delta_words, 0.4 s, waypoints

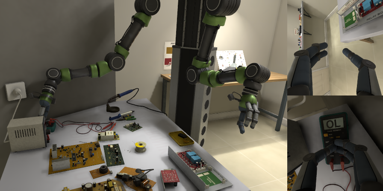R -517 488 1032, -28 95 -13, -19 8 98, 0, tips 0 -5 140, 12 7 143, -12 9 144. L 403 373 766, -29 58 -76, -8 77 63, 38, tips 0 28 145, 12 -27 146, -12 -27 146. Base. Camera 543, 1 31 95, 100 -2 0

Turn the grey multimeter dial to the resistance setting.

R right 2 down 4 near 1 tipnear 6 cw 18 tipright 3t500511494i500490496m500487494 L right 0 tipaway 0 open 1t500499500i500500500m500500500 B500500500
